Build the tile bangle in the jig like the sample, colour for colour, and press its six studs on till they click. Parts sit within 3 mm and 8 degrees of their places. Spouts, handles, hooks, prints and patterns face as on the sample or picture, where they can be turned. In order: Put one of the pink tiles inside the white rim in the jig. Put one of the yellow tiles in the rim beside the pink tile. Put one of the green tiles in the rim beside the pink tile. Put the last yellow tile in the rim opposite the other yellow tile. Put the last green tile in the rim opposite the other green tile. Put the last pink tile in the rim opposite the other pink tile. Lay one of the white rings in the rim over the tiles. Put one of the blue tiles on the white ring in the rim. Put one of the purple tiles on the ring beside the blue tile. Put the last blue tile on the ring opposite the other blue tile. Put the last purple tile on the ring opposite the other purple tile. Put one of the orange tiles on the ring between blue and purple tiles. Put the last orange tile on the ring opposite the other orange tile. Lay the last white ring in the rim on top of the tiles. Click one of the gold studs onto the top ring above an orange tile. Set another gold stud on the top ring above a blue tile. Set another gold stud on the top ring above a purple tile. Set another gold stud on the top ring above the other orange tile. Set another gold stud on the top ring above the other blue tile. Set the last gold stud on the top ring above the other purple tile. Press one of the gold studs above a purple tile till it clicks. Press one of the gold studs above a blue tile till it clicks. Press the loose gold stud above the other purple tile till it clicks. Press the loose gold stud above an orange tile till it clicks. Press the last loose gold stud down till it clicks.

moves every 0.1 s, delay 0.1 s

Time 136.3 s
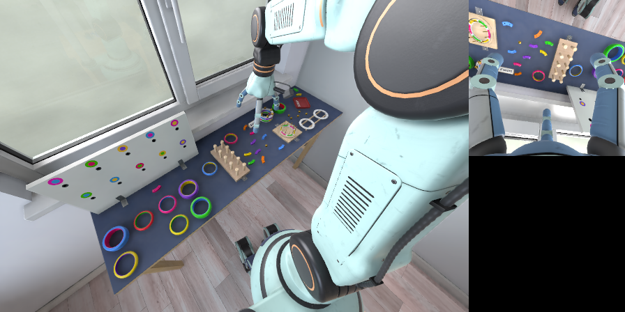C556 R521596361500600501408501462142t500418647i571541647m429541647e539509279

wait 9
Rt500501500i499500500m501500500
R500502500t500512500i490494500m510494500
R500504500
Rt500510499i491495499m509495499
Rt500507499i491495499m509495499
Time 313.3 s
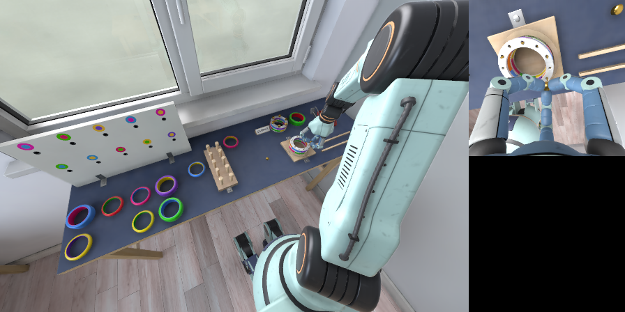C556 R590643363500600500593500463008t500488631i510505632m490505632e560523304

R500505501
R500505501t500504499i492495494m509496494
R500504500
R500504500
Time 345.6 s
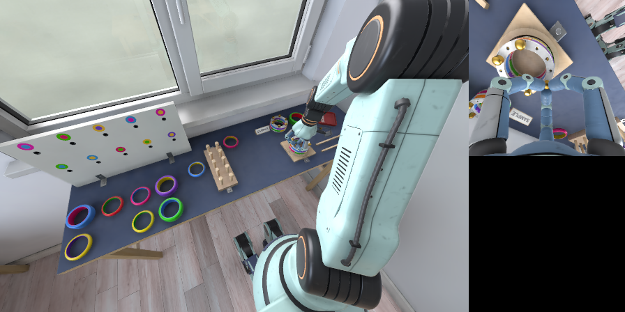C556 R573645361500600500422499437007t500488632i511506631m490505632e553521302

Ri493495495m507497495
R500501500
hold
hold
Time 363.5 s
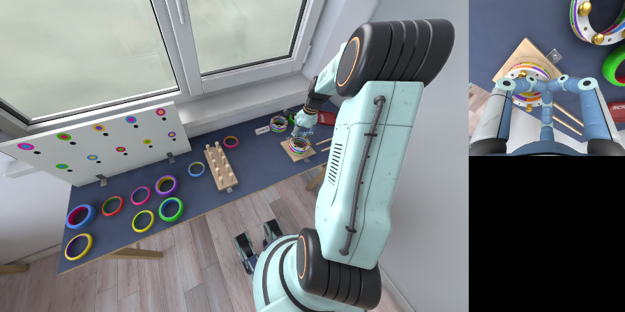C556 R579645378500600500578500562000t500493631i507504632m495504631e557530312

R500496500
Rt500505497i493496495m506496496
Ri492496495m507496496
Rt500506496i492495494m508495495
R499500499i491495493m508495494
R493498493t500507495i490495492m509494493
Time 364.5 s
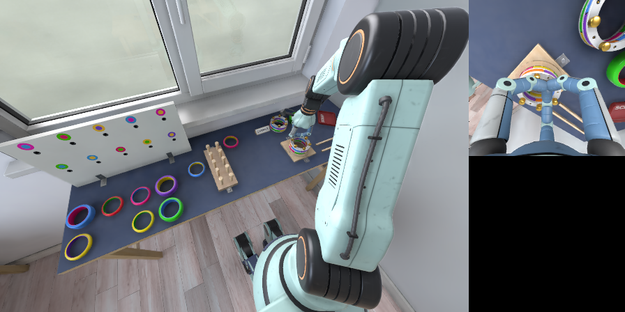C556 R574643374500600500578500562000t500493633i507503633m495503632e554526308

R497508497t500502498m503499498
R500511500
R500514500t500507496i490495493m509495494
R501516500t500504499i494497497m505497498
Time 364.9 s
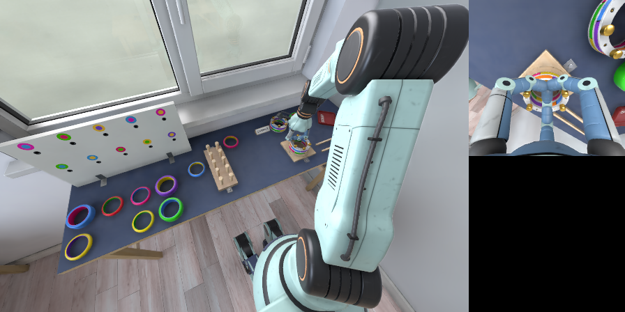C556 R571645372500600500578500562000t500493631i507503632m494504631e553526308

R501517500
R500518499t500504500
R500517499
R501512499
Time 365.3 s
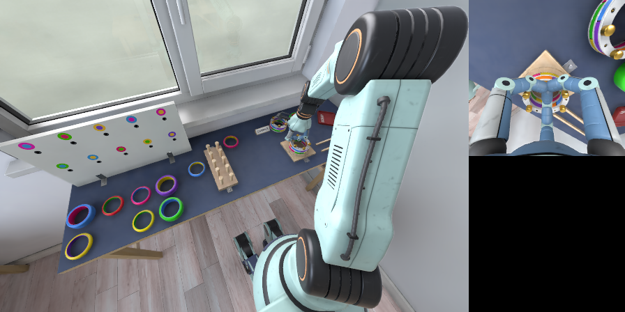C556 R571645373501600501578499562000t500493630i507503631m494504630e553526309

R501506499
R501500500
R501496498
R502494490
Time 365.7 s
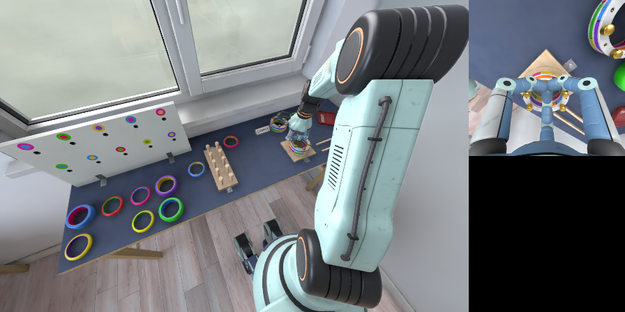C556 R571645372500600500578500562000t500493632i507504633m494504632e553526308

R503494481i494497496m505496497
R503498478t500505497i493496495m506496496
R503502479i492496495m507495496
R502505487t500506496i492496494m507495495
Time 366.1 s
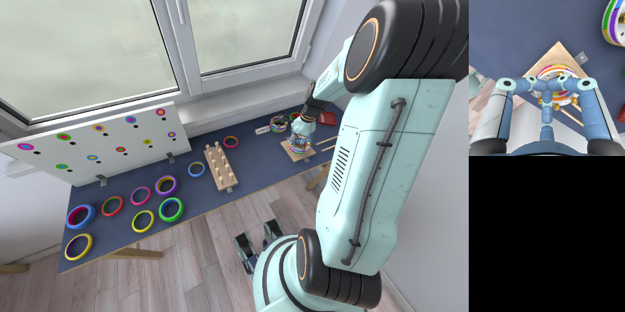C556 R572643364500600500578500562000t500493633i507503633m495504632e553522303

R501508495i491495493m508495494
R500511500t500507495i490495492m509495493
R500514500t500504498i494497496m505496497
R500516500m505497498
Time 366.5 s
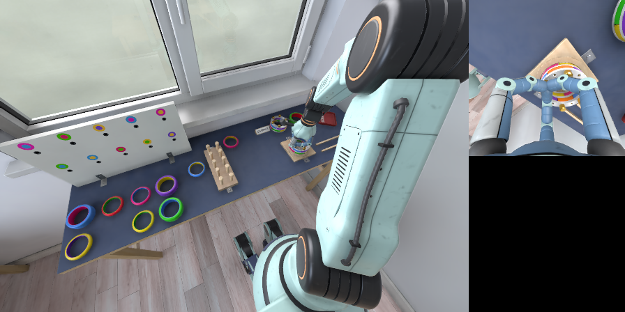C556 R573645362500600501578499562000t500493631i507503632m495503631e553522303

R500518500
hold
hold
R500512500
R500506500
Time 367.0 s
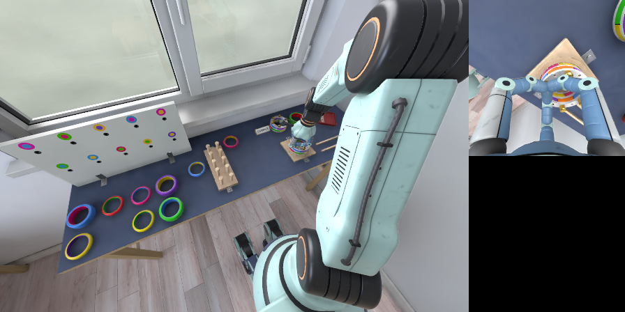C556 R573645362501600501578499562000t500493630i507503631m494504630e553522304

R500500500
R500496500
R500496500
Rt500505497i493496495m506496496
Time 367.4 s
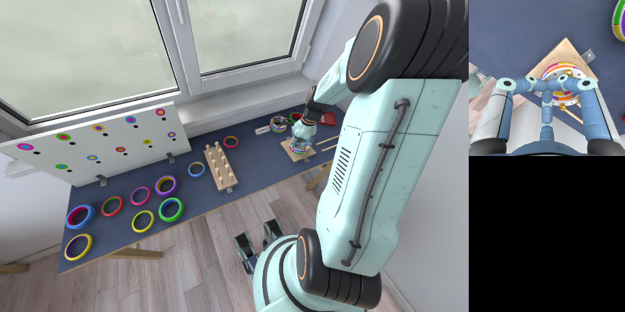C556 R572644362500600500578500562000t500493633i507503633m495504633e553521302

Ri492496494m507495495
Rt500506496
R500499500
R500493500t500496503i502502502m497501503
R501484500t500474512i524515512m474514513
R504475497t500455514i540523513m460523513
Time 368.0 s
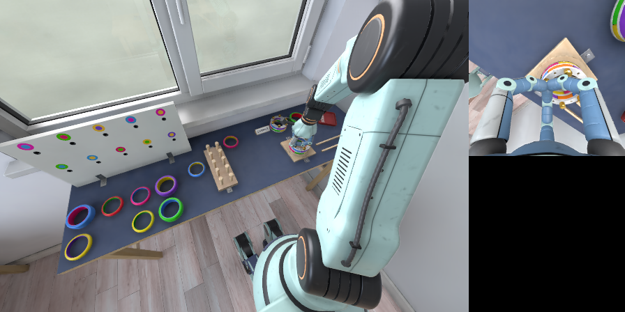C556 R572643362500600500578500562000t500493633i507504634m494504633e552521301

R509469494t500460509i538522509m461523509
R517466489t500474502i525514502
R523467485
R525470484
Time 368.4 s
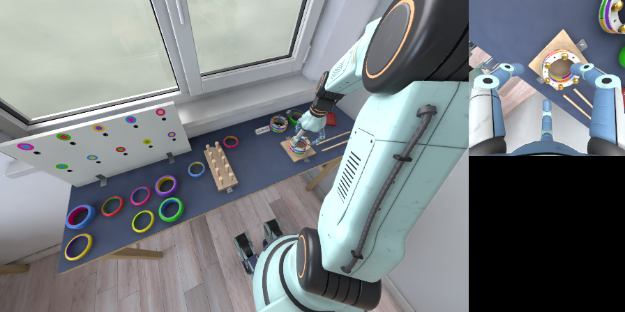C556 R577630359500600500578500562090t500448647i546527647m454527647e552516293

R523475485t500497499m498501500
R516483489t500498500
R510490493
R505496497
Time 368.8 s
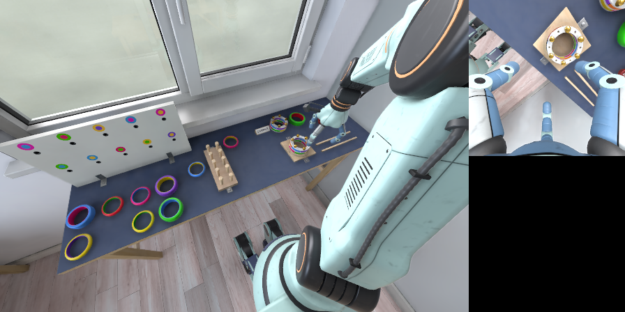C556 R586619352500600500578500562100t500443646i550529646m450529646e552512286

hold
R500500500
hold
hold
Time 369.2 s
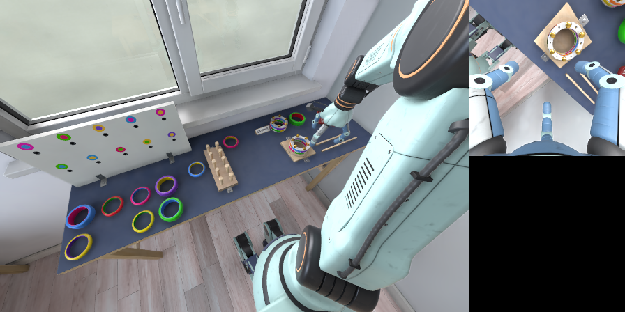C556 R587618352500600500578500562100t500442647i550529646m450529646e552512285

hold
hold
hold
hold
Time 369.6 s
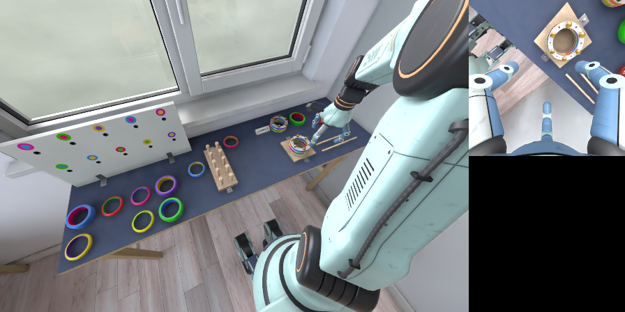C556 R587618352500600500578500562100t500442647i550529646m450529646e552512285

hold
hold
hold
hold
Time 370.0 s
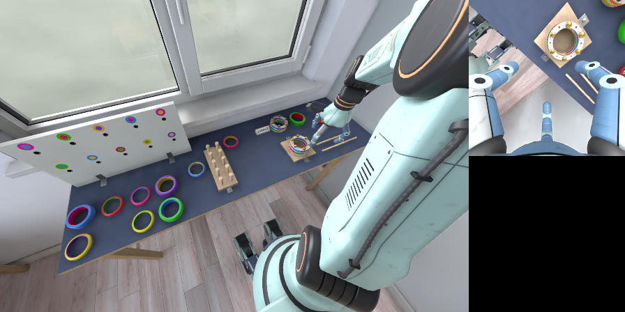C556 R587618352500600500578500562100t500442647i550529646m450529646e552512285

done
